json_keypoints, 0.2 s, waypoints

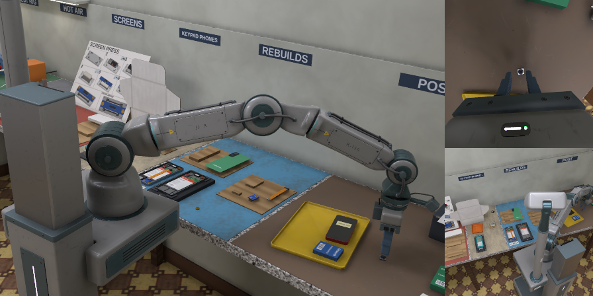R 375 -629 38, -1 -1 -100, -98 -20 1, 30. Base. Camera -773 -832 771, 78 48 -40, 54 -84 3
{"arm": {"points": [375.6, -628.4, 157.9, 399.4, -624.1, 37.7, 350.3, -634.2, 38.1]}, "base": [0.0, 0.0, 0.000]}

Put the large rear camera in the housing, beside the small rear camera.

{"arm": {"points": [372.8, -628.1, 151.3, 396.5, -623.2, 31.1, 347.5, -634.4, 31.5]}}
